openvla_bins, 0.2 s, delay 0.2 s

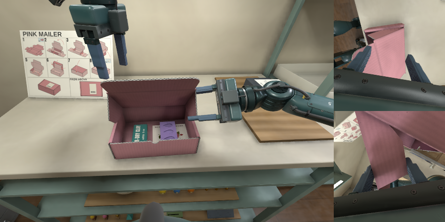R 67 -16 396, -98 10 19, 6 98 -21, 65. L -129 -109 342, -2 77 63, 28 -60 75, 75. Base. Camera 1236, 0 -78 -63

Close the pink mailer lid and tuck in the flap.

128 128 128 128 128 128 131 155 129 130 107 112 104 208 128 128 128
